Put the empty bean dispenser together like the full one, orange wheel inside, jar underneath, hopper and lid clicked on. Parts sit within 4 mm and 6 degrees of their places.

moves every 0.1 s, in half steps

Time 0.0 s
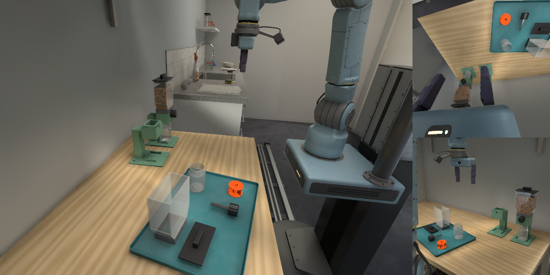C525 R529522417500600501490501400072e607461436

hold
R500506496502494500500
R501518488508482501500
R505538474514466501500
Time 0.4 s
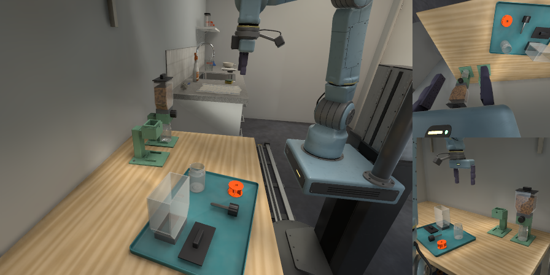C525 R529525415500600504500504400072e607462435

R506560458522448500462
R508576444528436497500
R509588435531434495500
R511594431529436493500
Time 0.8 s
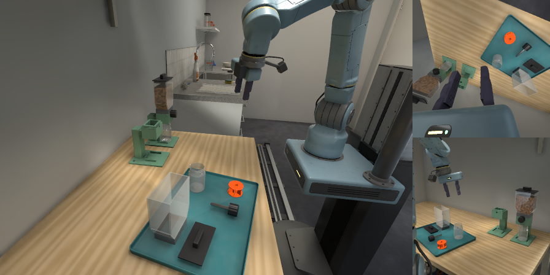C525 R531542402496597524545523414034e603464427

R513596429529438489500
R512600427529440487500
R511600429528444485500
R511600431530444481500
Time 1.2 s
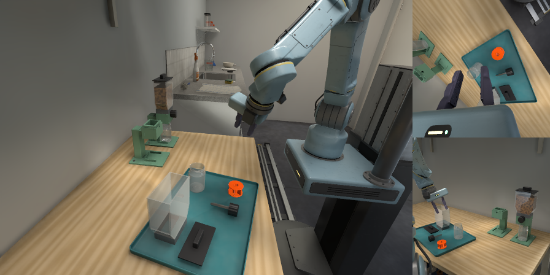C525 R533564387492590542580531449034e594472410

R509602433531444477500e464568402
R508602439533446473500
R509602449535444471500
R506596460533446469500
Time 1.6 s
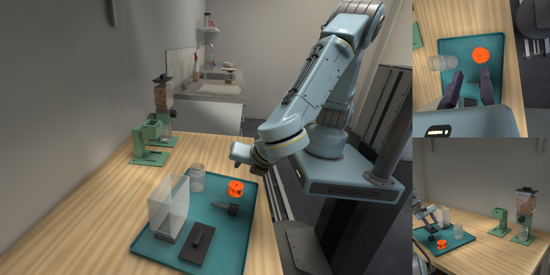C525 R535587374488579560598518495034e586489389

R503590474532452467500
R499570488525464474500
R500550498516478486500
R500526502507490495500
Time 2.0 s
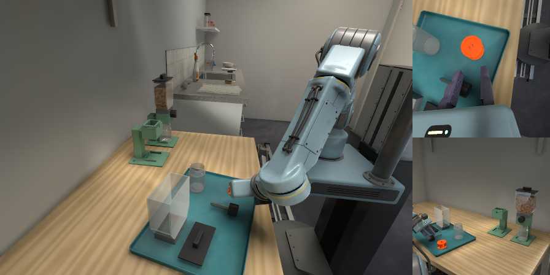C525 R535600372485571569598501520034e581504378

hold
hold
hold
hold
R499506506500500498500
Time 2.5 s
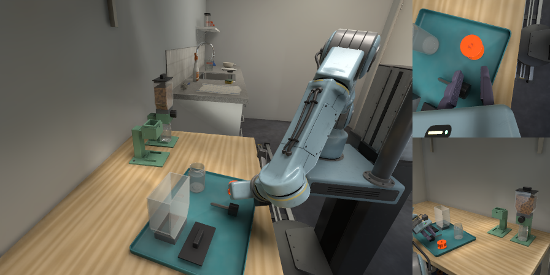C525 R535601372485571569598500521034e581504377

R497512514
R494522523498500498500
R491528529
R489530529
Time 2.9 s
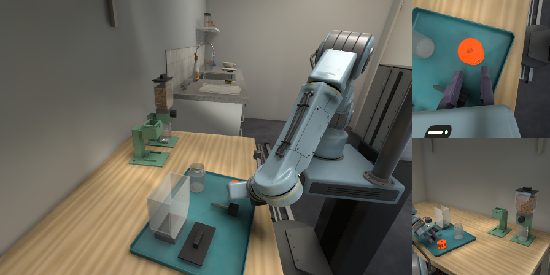C525 R534605377486571569598499521034e578506378

R490526523
R494516517
R497508510
R498504502
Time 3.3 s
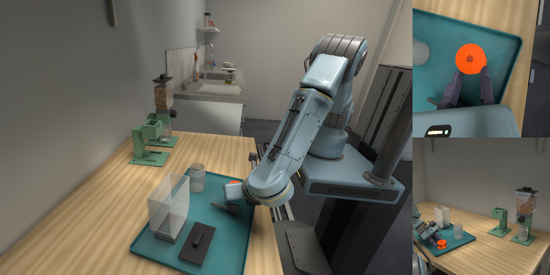C525 R532609381486571569598499521034e576507379

hold
R500500500
R500500500500500500487
hold
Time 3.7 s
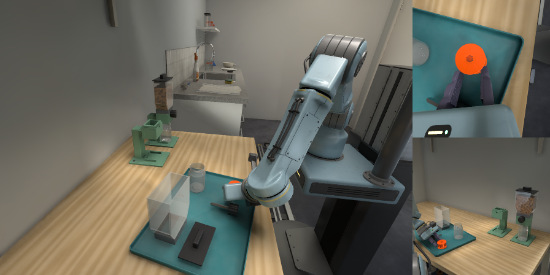C525 R532609381486571569598499521034e576507379

hold
hold
hold
hold
R500490500498500502497
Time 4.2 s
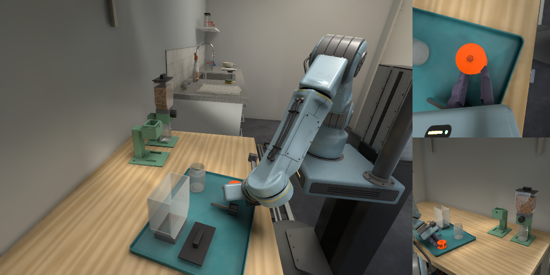C525 R532609381486571569598499521024e576507379

R498476502496504504500
R491458507487514511500
R481444512478526520500
R466434523467536531500
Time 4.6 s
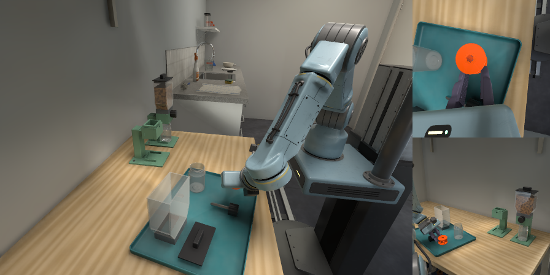C525 R530601382487577563599509510023e577499384

R446430533460544536500
R431430545458546538500
R422432550460544536500
R418432554462542534500
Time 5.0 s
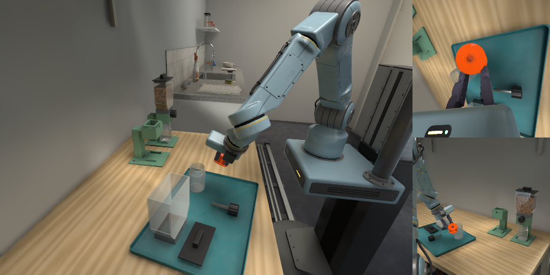C525 R516586391481588543590533470023e578486400

R414436557462540532500
R407438559464538533500
R407442559466538533500
R406444559464538533500
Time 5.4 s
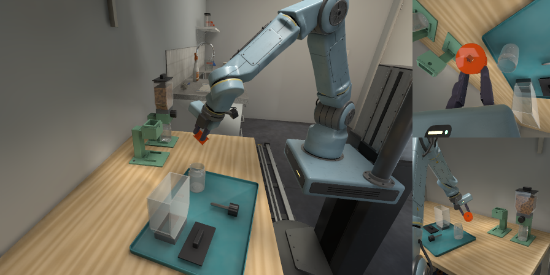C525 R496572403469591526566540436023e576480414

R403448560464538533500
R399452562464538533500
R399458560462540532500
R399462560460544536500
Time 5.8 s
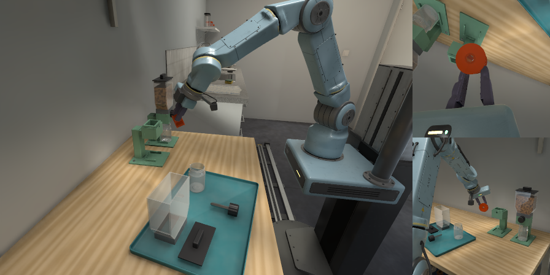C525 R474562417452587512533531411023e571480424

R404470554460544538500
R411486545462542538500
R424500538464538533500
R443508524475528524500
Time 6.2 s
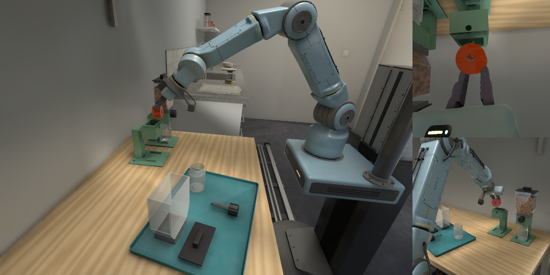C525 R455558428433574507497507400023e563485427

R465510512487516513500
R486508503493506505500
R496504502
hold
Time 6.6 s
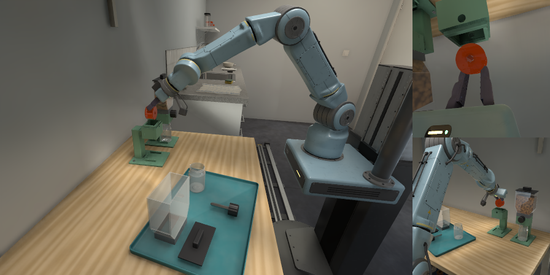C525 R450559430429570508489500401023e560488427

hold
hold
hold
R500504500
R500510500
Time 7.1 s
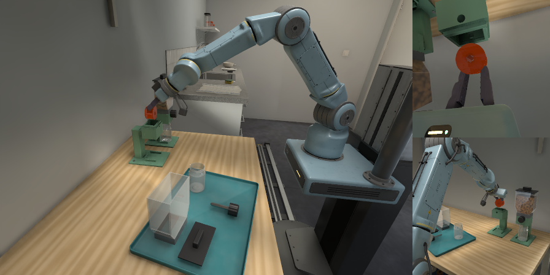C525 R450559430429570508489500401023e560488427

R500520500502500498500
R500530498
R500538498
R502542500
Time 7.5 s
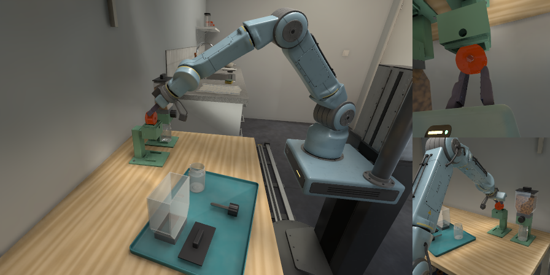C525 R450566429430571508489501401023e558490425

R500538502
R500530500
R500520500
R500510500
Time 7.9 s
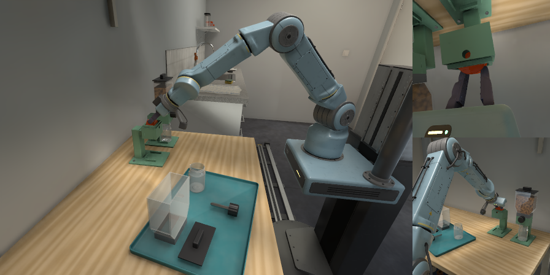C525 R450572430430571508489501401023e556493424

hold
hold
hold
R500500500500500500505
hold
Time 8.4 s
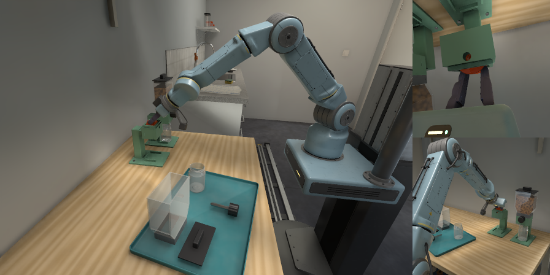C525 R450573430430571508489501401025e556493424

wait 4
R500500500
R502500498
R510490497
R523480494
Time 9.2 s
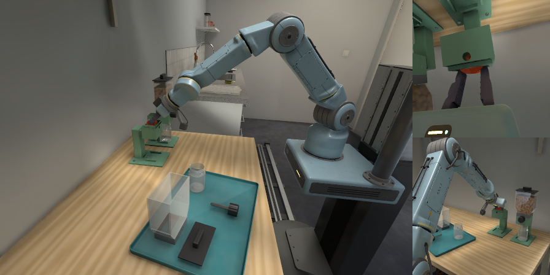C525 R451572429430571508489501401029e557492424

R544464484504498498500
R563460474508496497500
R573470459522490496500
R572486449539484494540e567484416
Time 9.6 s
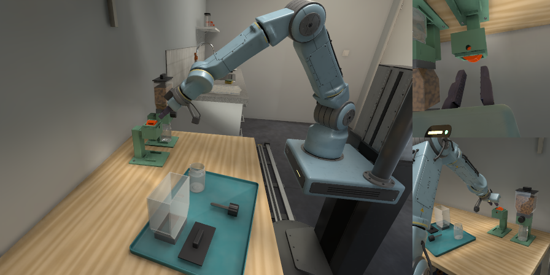C525 R463565424431571512493510401029e568485416

R566498440553476491540e562502406
R562508442564472486540e557518399
R561518438570470481533e555530397
R561522432571470479500e552536405
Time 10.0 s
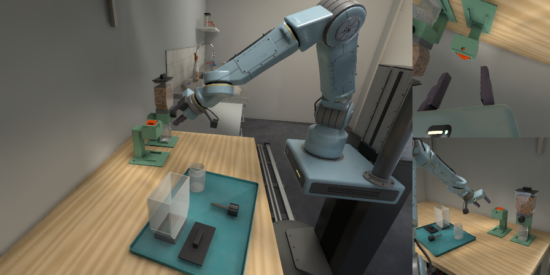C525 R478566411434569529516551416067e581487395

R561528430569472475500e547536418
R561530430567472471500
R559534432566474467500
R559536434564476464500
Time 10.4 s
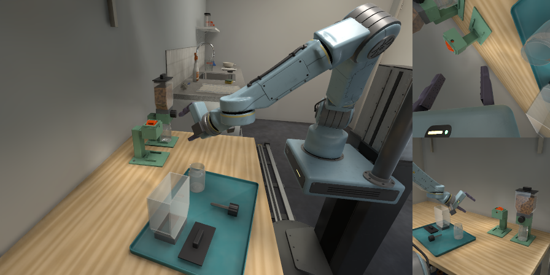C525 R491572396440562550545578457072e590495380

R555538435562476462500
R553540439561478458500
R550542445559482454500
R545542452557482452500
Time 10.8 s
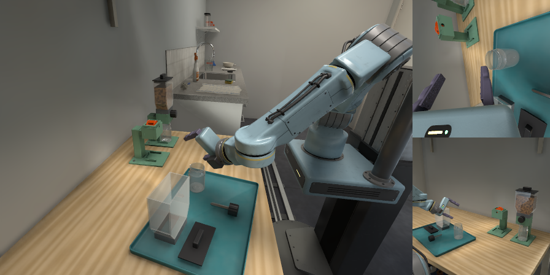C525 R503581383448553567573569502072e592505370

R536540463556484447500
R531538471554486445500
R524538482550488445500
R517536494546492448500
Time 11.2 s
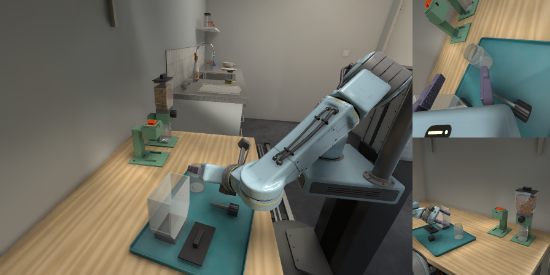C525 R510589376459542581591528532072e590518364

R508530501535494457500
R504522504523496472500
R502510504512498485500
hold
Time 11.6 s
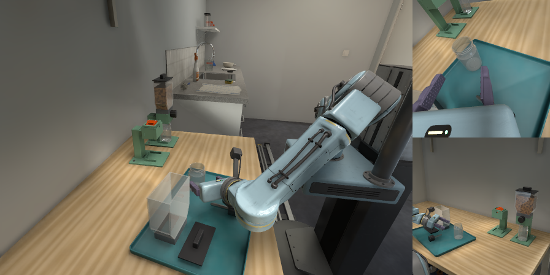C525 R511594377465534587593500537072e587526362

hold
hold
hold
R497502510
